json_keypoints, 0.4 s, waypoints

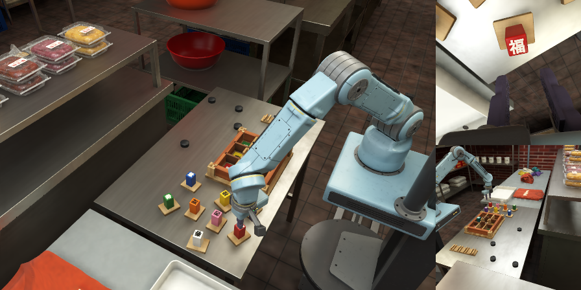R 356 472 108, 0 -1 -100, -41 -91 1, 34. Camera 142 1046 938, 35 -67 -66, -88 -48 3
{"arm": {"points": [356.8, 472.9, 227.6, 367.4, 496.9, 107.4, 345.4, 447.7, 107.7]}}

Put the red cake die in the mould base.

{"arm": {"points": [372.2, 467.2, 207.1, 382.8, 491.2, 87.0, 360.8, 442.0, 87.3]}}
